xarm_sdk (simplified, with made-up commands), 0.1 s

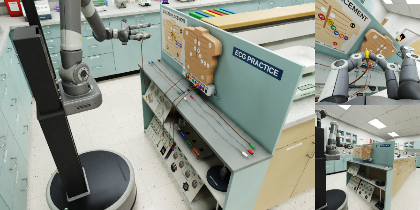R 538 190 1124, 94 -34 -10, -21 -78 59, 5, tips 0 -16 175, 30 99 175, 0 12 178, -30 95 176. Base. Camera 4 -1159 1580, 33 76 -56, 91 -42 -2
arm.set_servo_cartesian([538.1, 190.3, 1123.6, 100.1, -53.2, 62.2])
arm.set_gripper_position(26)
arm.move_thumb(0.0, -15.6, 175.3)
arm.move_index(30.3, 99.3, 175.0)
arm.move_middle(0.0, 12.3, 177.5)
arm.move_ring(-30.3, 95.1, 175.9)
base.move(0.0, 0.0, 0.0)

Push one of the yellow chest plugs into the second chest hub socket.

arm.set_servo_cartesian([540.1, 161.1, 1075.0, 104.0, -50.9, 51.6])
arm.set_gripper_position(0)
arm.move_thumb(0.0, 11.2, 161.3)
arm.move_index(30.3, 99.2, 175.0)
arm.move_middle(0.0, -27.6, 152.6)
arm.move_ring(-30.3, 94.9, 176.0)
